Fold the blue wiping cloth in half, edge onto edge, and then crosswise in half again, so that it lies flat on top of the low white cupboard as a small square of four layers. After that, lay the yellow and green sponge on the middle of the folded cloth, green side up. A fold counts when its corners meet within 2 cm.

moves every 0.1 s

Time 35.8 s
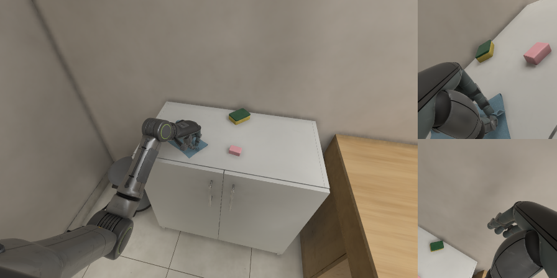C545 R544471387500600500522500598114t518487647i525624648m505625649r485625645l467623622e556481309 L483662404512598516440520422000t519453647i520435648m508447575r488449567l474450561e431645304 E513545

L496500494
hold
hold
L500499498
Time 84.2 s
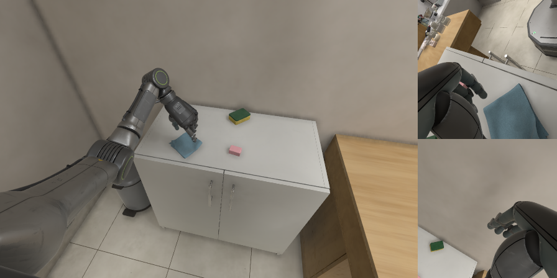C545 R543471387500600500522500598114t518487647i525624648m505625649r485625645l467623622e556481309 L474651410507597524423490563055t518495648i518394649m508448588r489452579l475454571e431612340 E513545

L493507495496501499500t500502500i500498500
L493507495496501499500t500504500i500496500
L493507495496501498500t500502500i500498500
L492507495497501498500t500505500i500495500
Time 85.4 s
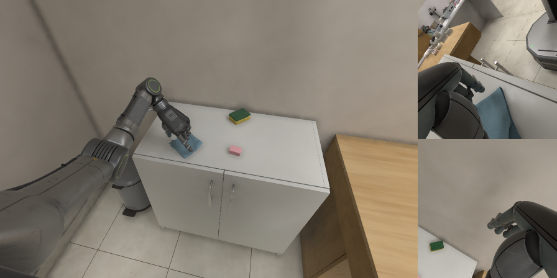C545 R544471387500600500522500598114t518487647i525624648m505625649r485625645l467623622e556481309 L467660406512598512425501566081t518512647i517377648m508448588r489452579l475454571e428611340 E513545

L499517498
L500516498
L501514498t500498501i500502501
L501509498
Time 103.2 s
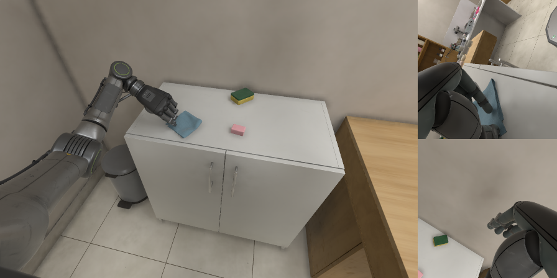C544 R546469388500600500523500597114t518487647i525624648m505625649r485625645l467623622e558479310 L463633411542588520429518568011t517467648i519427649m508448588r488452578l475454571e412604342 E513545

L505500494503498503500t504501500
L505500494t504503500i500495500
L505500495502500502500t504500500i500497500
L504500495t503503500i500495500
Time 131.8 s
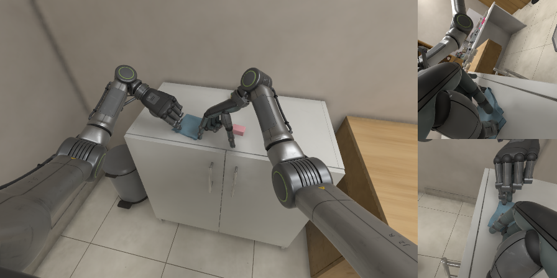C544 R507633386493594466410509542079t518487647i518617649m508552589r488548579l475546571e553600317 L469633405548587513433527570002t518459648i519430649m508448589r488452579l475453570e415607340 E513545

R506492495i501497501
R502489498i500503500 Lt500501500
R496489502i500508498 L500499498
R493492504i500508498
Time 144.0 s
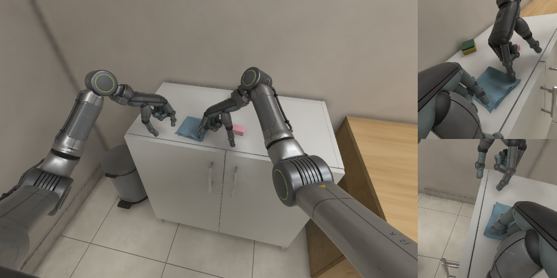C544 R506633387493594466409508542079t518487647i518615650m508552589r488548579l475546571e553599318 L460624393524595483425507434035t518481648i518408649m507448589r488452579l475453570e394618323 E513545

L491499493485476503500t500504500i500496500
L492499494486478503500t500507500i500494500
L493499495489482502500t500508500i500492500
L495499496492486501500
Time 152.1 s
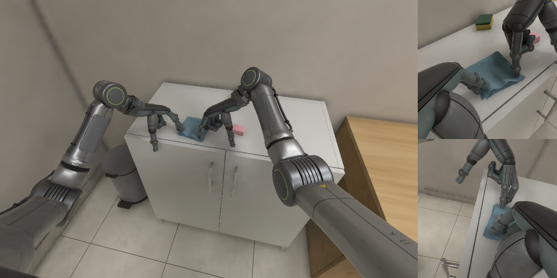C545 R506634387493594466409508541078t518487647i518614650m508552589r488548579l475546571e553600318 L463633388528593475448493415114t518513647i528375648m507375649r488452579l475453570e399626318 E513545

L503501497504501510500
Ri499499500 L504501497506501513500
L504501496508502515500
Ri499499500 L505501496509502516500
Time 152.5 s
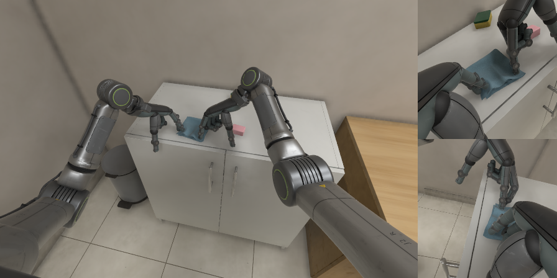C545 R506634387493594466409508541078t518487647i518614650m508552589r488548579l475546571e553600318 L464633388517597481448493415114t518513647i528375648m508375649r488452579l475453570e404628318 E513545

L504501496509502517500
L504501497508501516500
L503501497507501515500
L503501497506501512500m500501500
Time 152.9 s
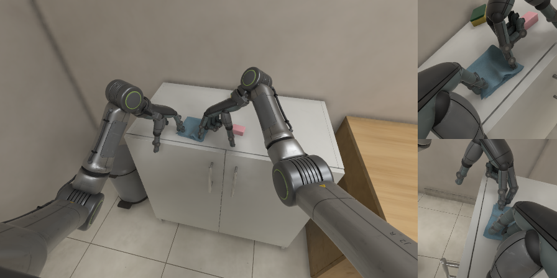C545 R506634387493594466409508541078t518487647i518614650m508552589r488548579l475546571e553600318 L464634387501600491448493415114t518513647i528375648m507375649r488452579l475453570e413632318 E513545

L502501498504501509500
Li500501500
hold
L500501499500500502500
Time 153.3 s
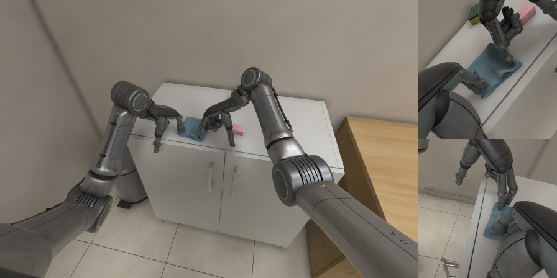C545 R506634387493594466409508541078t518487647i518614650m508552589r488548579l475546571e553600318 L464634387494600495447493415114t518513647i528375648m508376649r488452579l475453570e417634317 E513545

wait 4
Li499502500m499500499
Li499503501m499500500
Li499505501
L500500499i499507502
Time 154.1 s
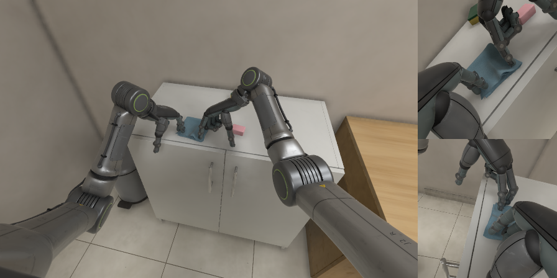C545 R506634387493594466409508541078t518487647i518614650m508552589r488548579l475546571e553600318 L464634387493600495447493415114t518513647i528376648m507376649r488452579l475453570e418634317 E513545

Li499508502
Li500508502m500499500
Li500508502m501499500
Li500508502
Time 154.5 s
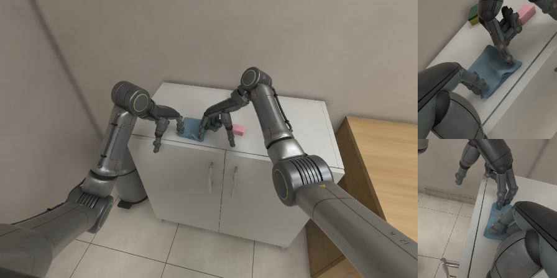C545 R506634387493594466409508541078t518487647i518614650m508552589r488548579l475546571e553600318 L464634387493600496447493415114t518513647i528381649m507376649r488452579l475453570e418634317 E513545

Li499508502
Li499508502
Ri498498500
hold
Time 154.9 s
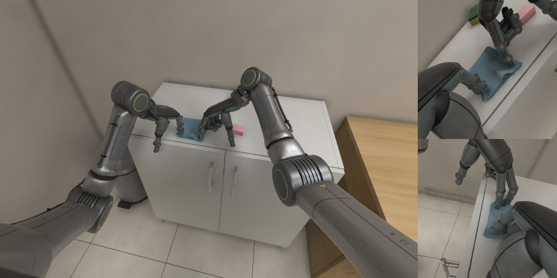C545 R506634387493594466409508541078t518487647i518614650m508552589r488548579l475546571e553600318 L464634387494600496447493415114t518513647i528386651m508376649r488452579l475453570e418634317 E513545

hold
Li499504501
Ri499497501
Li499503500
hold
Li499502500
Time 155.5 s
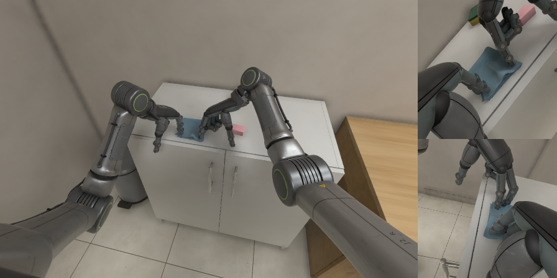C545 R506634387493594466409508541078t518487647i518614650m508552589r488548579l475546571e553600318 L464634387494600496447493415114t518513647i528386651m508376649r488452579l475453570e418634317 E513545

Ri499498500
Ri499499500
Ri499500500
hold
Ri499500500
Ri499501499
R501502498
R502500498i499502499 L500502499i499503501
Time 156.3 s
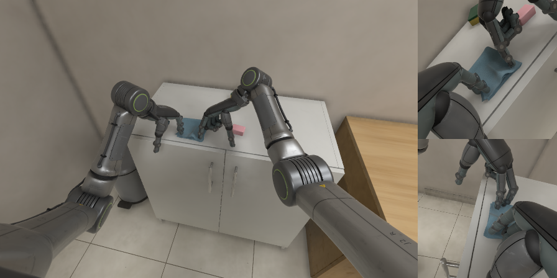C545 R506634387493594466409508541078t518487647i518615650m508552589r488548579l475546571e553600318 L464634387494600496447493415114t518513647i528385651m508375649r488452579l475453570e418634317 E513545

R502495498i499501500
R502488498i499500500
R496485501i500498500
R488485504i500502500
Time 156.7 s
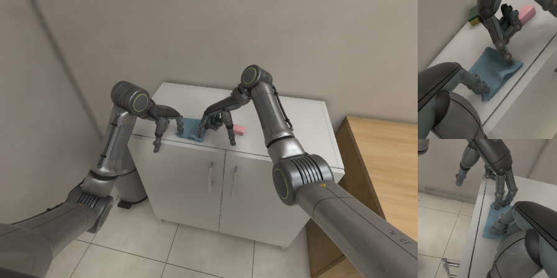C544 R506630387493594465410509542078t518487647i517615650m508552589r488548579l475546571e553598319 L465632388494600496447493416114t518513647i527386651m508375649r488452579l475453570e418633318 E513545

R480490508i501507499 Li499501500
R475496510i501507498
R477501509 Li499500500
R483505506i500503499
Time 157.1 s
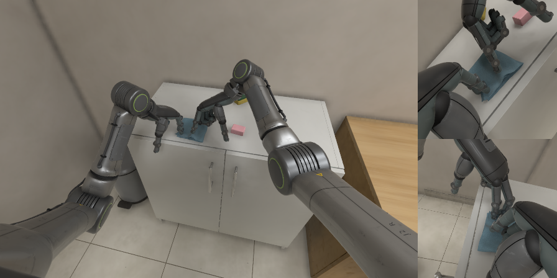C544 R500628390494593465410510541081t518487647i518619649m508552589r488548579l475546571e549590322 L465632388494600496447493416114t518513647i527385651m508375649r488452579l475453570e418633318 E513545

R490505503 Li500499500
hold
hold
Li500498499
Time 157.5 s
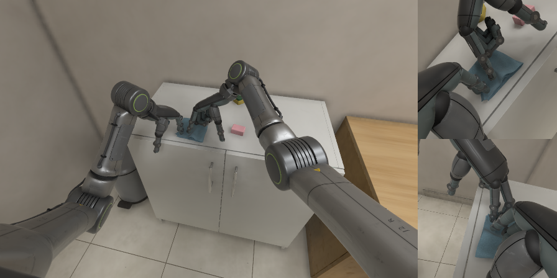C544 R497630391494593465410510542082t518487647i518623648m508552589r488548579l475546571e548588322 L465632388494600496447493416114t518513647i527385651m508375649r488452579l475453570e418633318 E513545

hold
Li501497499
hold
Li500499500
R501499498
R502498497 L500502500
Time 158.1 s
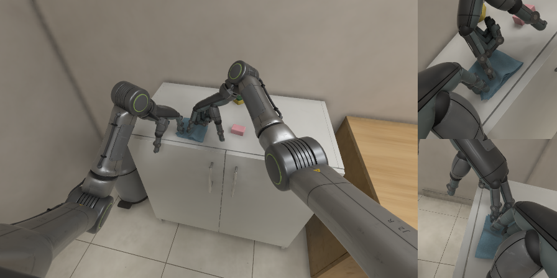C544 R497630391494594465410510542082t518487647i518623648m508552589r488548579l475546571e548588322 L465632388494600496447493416114t518513647i528383650m508375649r488452579l475453570e418633318 E513545

Li500501500
hold
Lm499500500
Li500501500
Li500502501
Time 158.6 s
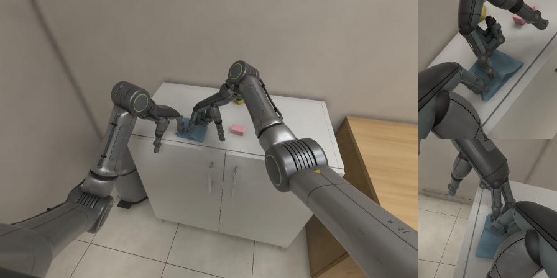C544 R497630391494594465410510542082t518487647i518623648m508552589r488548579l475546571e548589322 L465632388494600496447493416114t518513647i528384650m507375649r488452579l475453570e418633318 E513545

Li500503501
Lm501500500
Li500502500
hold
hold
Li499503501
Li499504501
Li499503501
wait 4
Li500502500
hold
Li500501500
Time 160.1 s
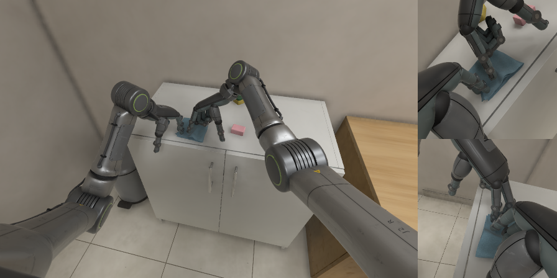C544 R497630391494594465410510542082t518487647i518623648m508552589r488548579l475546571e548589322 L465632388494600496447493416114t518513647i528385650m508375649r488452579l475453570e418633318 E513545

hold
hold
Li499502501
Li499503501
hold
Li499502500
hold
Li500501500
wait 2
R500500498
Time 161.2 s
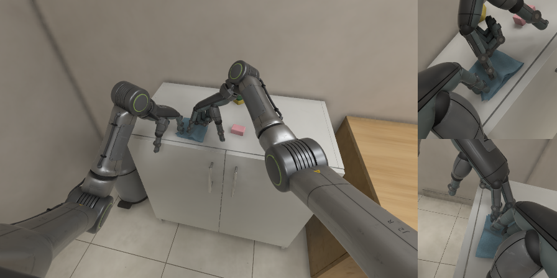C544 R497630391494594465410510542082t518487647i518623648m508552589r488548579l475546571e548589322 L465632388494600496447493416114t518513647i528385651m508375649r488452579l475453570e418633318 E513545

R499501498
R497504498
R498506497
R499507497
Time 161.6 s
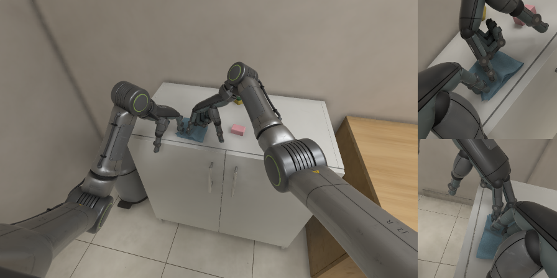C544 R496631391494594465410510542082t518487647i518623648m508552589r488548579l475546571e547589322 L465632388494600496447493416114t518513647i528385651m508375649r488452579l475453570e418633318 E513545

R504506496 Li499502500
R508503495
R512501494 Li499503501
R514500493 Li499505501
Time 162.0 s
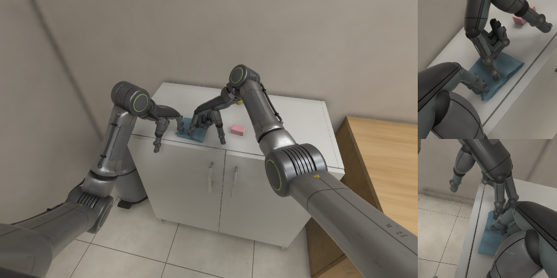C544 R499632389494594465410509542083t518487647i518624648m508552589r488548579l475546571e548592321 L465632388494600496447493416114t518513647i527385651m508375649r488452579l475453570e418633318 E513545

R514500493 Li499504501
R514500493
R514500493
R514499493
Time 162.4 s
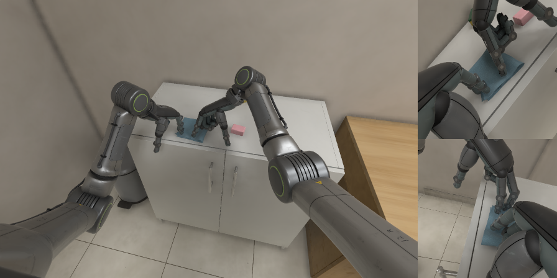C544 R503632388493594466410509542083t518487647i518625648m508552589r488548579l475546571e550596319 L465632388494600496447493416114t518513647i527385651m508375649r488452579l475453570e418633318 E513545

R514499493
R514499493
R514500493i499499500
R513499494
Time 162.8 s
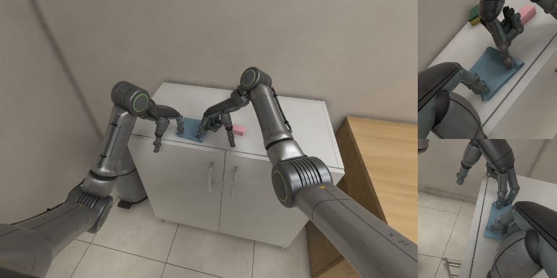C544 R507632386493594466410509542082t518487647i518623648m508552589r488548579l475546571e553599318 L465632388494600496447493416114t518513647i527385651m508375649r488452579l475453570e418633318 E513545

R513500493 Lm499500500
R513500493
R513500494i500503499
R514500494 Lm501500500
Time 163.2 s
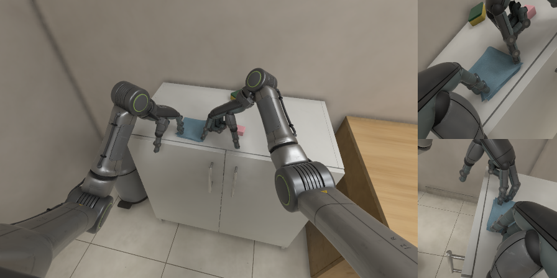C544 R511633384494594465410509542082t518487647i518622649m508552589r488548579l475546571e555602316 L465632388494600496446493416114t518513647i527385651m507375649r488452579l475453570e418633318 E513545

R513500494
R512498495
R511493496
R509487497
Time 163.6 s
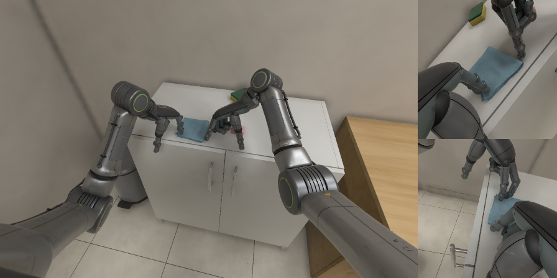C544 R514632383494594465410509542082t518487647i518622648m508552589r488548579l475546571e557604316 L465632388494600496447493416114t518513647i527386651m508375649r488452579l475453570e418633318 E513545

R507484498
R505484498
R503488499
Li500503500
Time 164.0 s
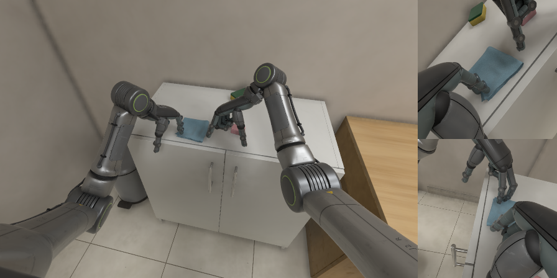C544 R516628383494594465410509542082t518487647i518622648m508552589r488548579l475546571e558603316 L465632388494600496447493416114t518513647i527386651m508375649r488452579l475453570e417633318 E513545

R501496499
hold
Li500505502
Li499506502
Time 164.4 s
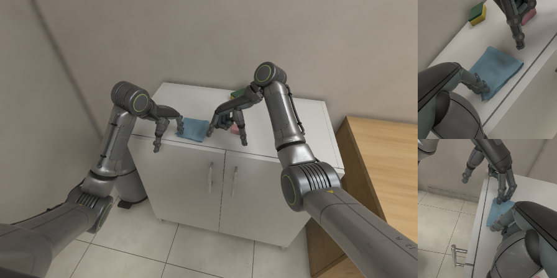C544 R516627383494594465410510542082t518487647i518622648m508552589r488548579l475546571e558602317 L464632388494600496447493416114t518513647i528386651m508375649r488452579l475453570e417633318 E513545

Li500504501
hold
Li500502500
Li500501500
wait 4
Li499501500
hold
hold
hold
Li500502501
hold
